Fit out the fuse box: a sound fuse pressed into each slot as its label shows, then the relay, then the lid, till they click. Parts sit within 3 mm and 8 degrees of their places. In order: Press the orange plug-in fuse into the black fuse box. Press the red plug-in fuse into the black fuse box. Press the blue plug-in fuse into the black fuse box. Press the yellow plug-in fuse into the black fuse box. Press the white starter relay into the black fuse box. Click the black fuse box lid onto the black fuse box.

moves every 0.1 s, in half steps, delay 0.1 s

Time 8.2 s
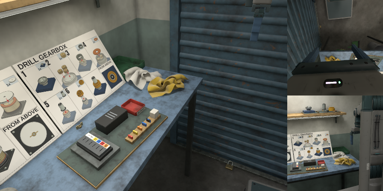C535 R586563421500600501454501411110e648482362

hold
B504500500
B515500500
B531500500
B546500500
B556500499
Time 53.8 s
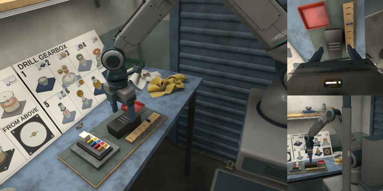C535 R472623398500600500573500432080e542510402

hold
hold
R498508502500500500490
R496518502
R496530502
R498534502
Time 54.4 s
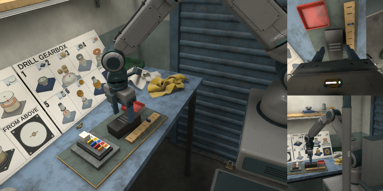C535 R471625399500600500573500431070e541511402

R500528500
R500518500
R500508498
hold
hold
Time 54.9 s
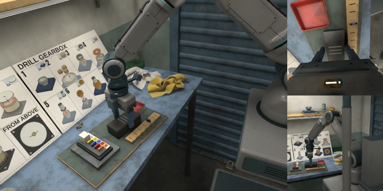C535 R471630399500600500573500431070e538514402

hold
R500500500500500500460
R500500500500500500460
R500500500500500500460
R500500502500500500490
R500492502500500500490
R500478500500500500490
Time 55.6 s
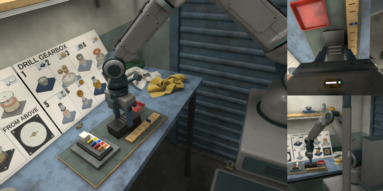C535 R471630399500600500573500431057e538514402

R500464500500502500500
R500456500500506500500
R498452498500520500500
R494450494500538500500
R487448485500552500500
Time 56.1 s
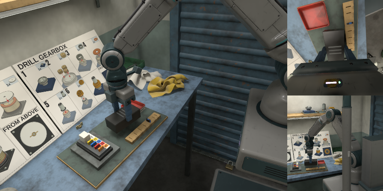C535 R471622399500600500569500427057e542510401

R478452474500558500500
R468460464500562500500
R465472458502564500500
R461484453502564500500
R459492451500564500500
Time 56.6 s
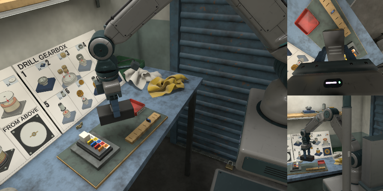C535 R464611391500600500520500402057e541509391

R457496451500562500500
R457500451500562500500
R459500451500562500500
R459504453500560502500
R465506458500554502500
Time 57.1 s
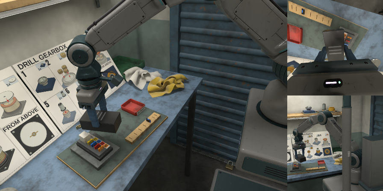C535 R454610378500600500466500406057e533516381

R470508466500546500500
R480508477500534500500
R489508487500520500500
R496508494500510500500
R500508500
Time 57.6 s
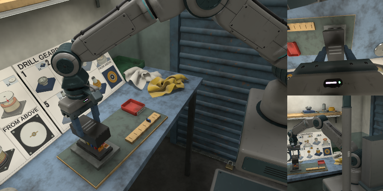C535 R448612372500600500439500421057e530521377

R500506500
R500502500
R500500500
hold
hold
R500512500502500500500
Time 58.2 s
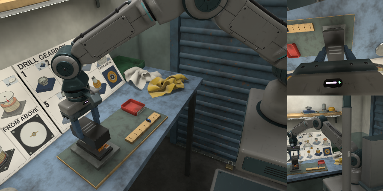C535 R448613371500600500438500421057e530522377

R500524498504500498500
R500534496504500496500
R498532496504500496500
R498524498
R500514500
